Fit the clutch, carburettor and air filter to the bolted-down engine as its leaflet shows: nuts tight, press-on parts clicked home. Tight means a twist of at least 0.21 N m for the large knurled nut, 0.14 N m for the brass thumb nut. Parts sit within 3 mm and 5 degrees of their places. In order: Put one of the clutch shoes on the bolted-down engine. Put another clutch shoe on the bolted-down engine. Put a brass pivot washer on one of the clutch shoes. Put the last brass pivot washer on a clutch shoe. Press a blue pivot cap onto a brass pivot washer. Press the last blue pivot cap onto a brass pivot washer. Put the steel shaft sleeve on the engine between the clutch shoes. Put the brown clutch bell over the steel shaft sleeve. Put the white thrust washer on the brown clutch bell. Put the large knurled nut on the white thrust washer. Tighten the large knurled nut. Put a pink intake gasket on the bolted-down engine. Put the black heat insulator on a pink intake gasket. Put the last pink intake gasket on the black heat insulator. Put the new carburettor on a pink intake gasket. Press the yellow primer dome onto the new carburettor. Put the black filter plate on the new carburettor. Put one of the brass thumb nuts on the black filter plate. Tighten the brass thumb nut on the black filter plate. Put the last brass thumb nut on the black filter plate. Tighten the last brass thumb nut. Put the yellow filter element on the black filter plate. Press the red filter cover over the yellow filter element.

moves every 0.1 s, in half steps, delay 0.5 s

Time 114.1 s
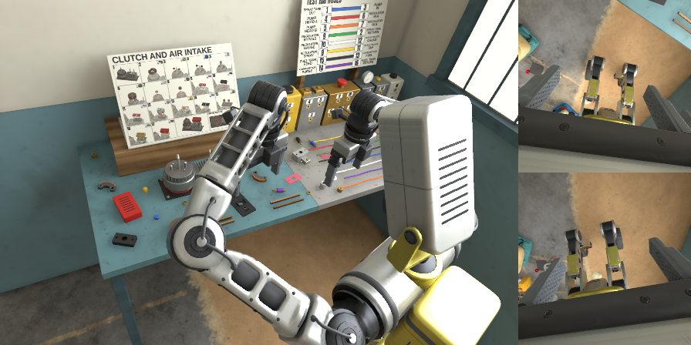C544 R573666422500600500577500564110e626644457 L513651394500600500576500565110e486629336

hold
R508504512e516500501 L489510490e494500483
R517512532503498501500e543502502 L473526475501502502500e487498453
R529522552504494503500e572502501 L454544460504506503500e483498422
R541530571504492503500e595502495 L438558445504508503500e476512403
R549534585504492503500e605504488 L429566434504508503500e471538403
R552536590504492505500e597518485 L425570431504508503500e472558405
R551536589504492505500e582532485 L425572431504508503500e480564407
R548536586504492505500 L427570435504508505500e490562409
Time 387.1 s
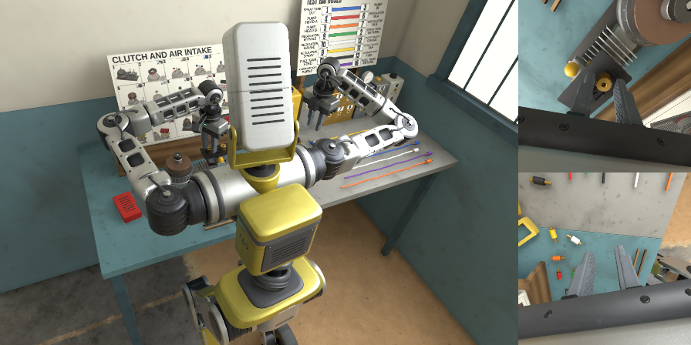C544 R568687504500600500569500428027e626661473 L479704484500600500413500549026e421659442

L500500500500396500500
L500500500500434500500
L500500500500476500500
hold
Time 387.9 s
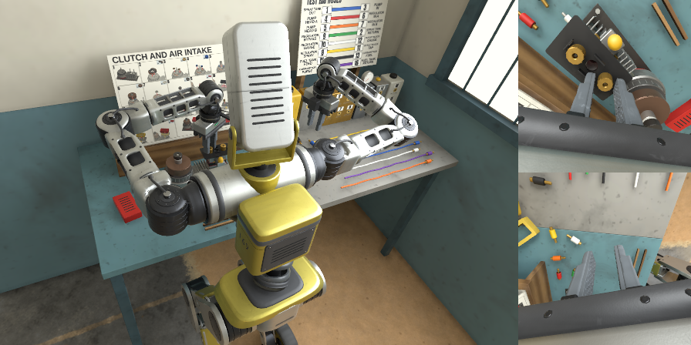C544 R568687504500600500569500428027e626661473 L479704484500600500451500413026e421657441

hold
L500500500500508500500
L500500500499548498500
L500500500499592498500
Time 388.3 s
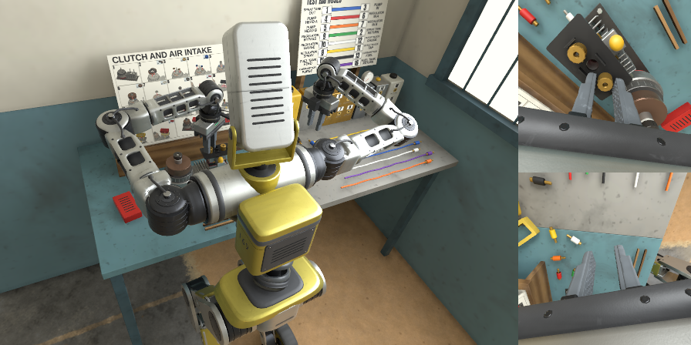C544 R568687504500600500569500428027e626661473 L479704483500600500453500412018e421657441

L500500500500610500500
L500500500500614500500
L500500500500614500500
L500500500500614500500
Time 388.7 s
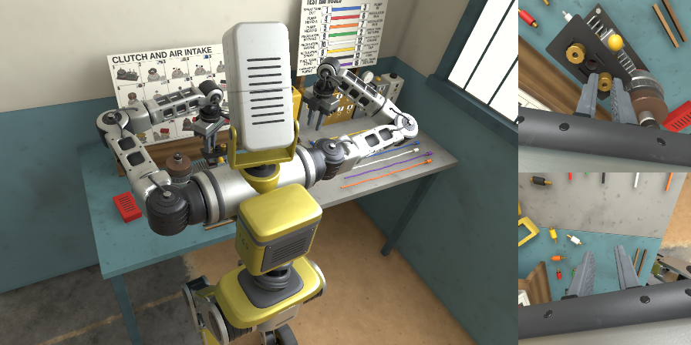C544 R568687504500600500569500428027e626661473 L479704484500600500447500415017e421657441

L500500500500614500500
L500500500500614500500
L500500500500614500500
L498500501500614500500
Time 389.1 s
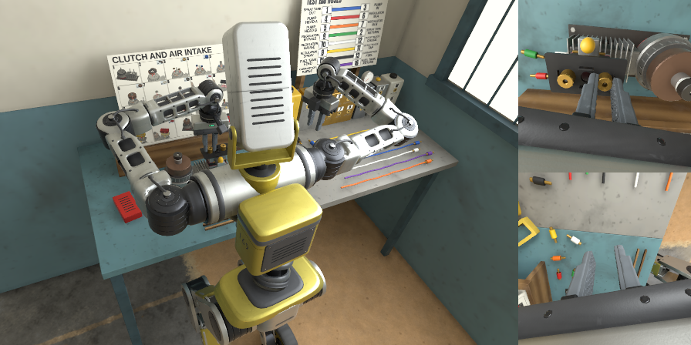C544 R568687504500600500569500428027e626661473 L480704484500600500404500471017e421659442

L498500501500614500500
L498500501499612498500
L498500501499612498500
L498500501500614500500
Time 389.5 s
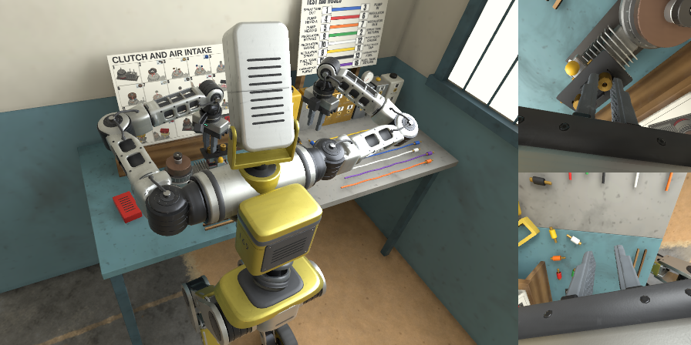C544 R568687504500600500569500428027e626661473 L480704484500600500422500563017e422660442

L498500501502614499500
L498500501502614499500
L499500503500614500500
L499500503500614500500
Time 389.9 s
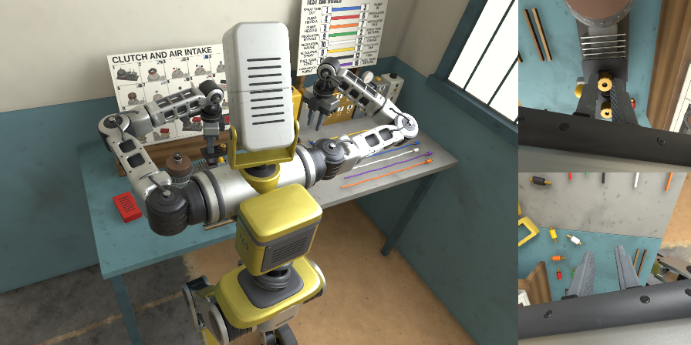C544 R568687504500600500569500428027e626661473 L480704483500600499497501600017e422661442

L499500503502614499500
L499500503502612499500
L499500503502612499500
L499500503502606499514
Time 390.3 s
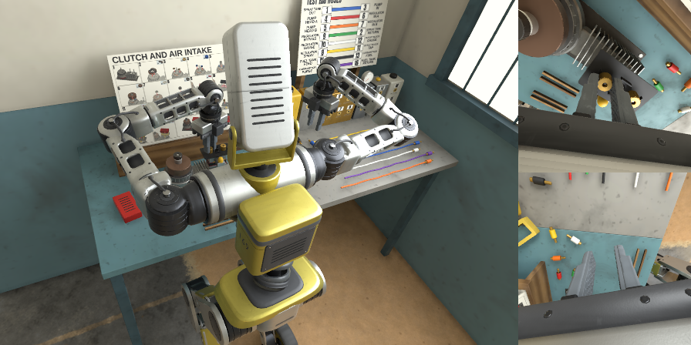C544 R568687504500600500569500428027e626661473 L480704483500600499574500567017e422661442

L499500503500566500508
L501500502500524500500
hold
L500500500500492500500
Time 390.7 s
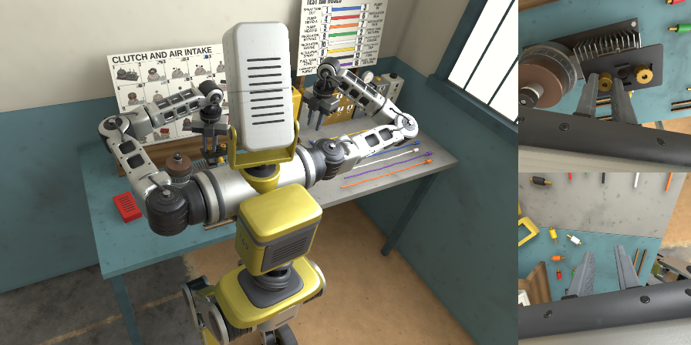C544 R568687504500600500569500428027e626661473 L480704483500600499599500487017e422662442

L500500500500452500500
L500500500500408500500
L500500500500390500500
L500500500500386500500
